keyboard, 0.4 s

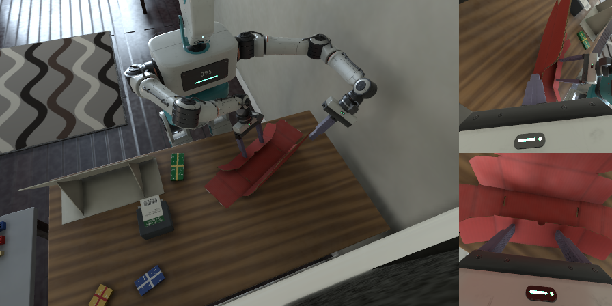R 148 1001 650, 29 91 -29, -70 0 -71, 110. L 375 834 604, -51 83 -23, -84 -42 33, 0. Base. Camera 1042, 3 85 52, 100 -3 0

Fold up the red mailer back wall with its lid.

L> a20 f37 w5 i6 q10 j3
